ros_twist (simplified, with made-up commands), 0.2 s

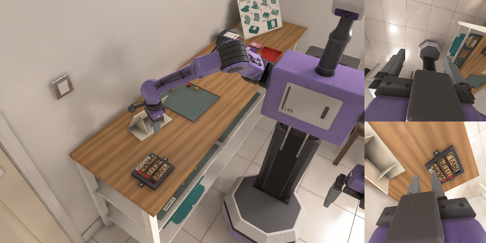R 413 -523 185, 0 0 -100, 46 89 0, 30. L 573 192 470, 0 0 -100, 0 -100 0, 94. Base. Camera 1018 36 1033, -58 -40 -71, -57 82 0

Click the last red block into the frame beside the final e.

right_twist: {linear: {x: -0.259, y: -0.084, z: 0.092}, angular: {x: 0.01, y: -0.02, z: -0.69}}
right_gripper: {position: 0.030}
left_twist: {linear: {x: 0.000, y: 0.000, z: 0.000}, angular: {x: 0.00, y: 0.00, z: 0.00}}
left_gripper: {position: 0.094}
cmd_vel: {linear: {x: 0.000, y: 0.000}, angular: {z: 0.00}}
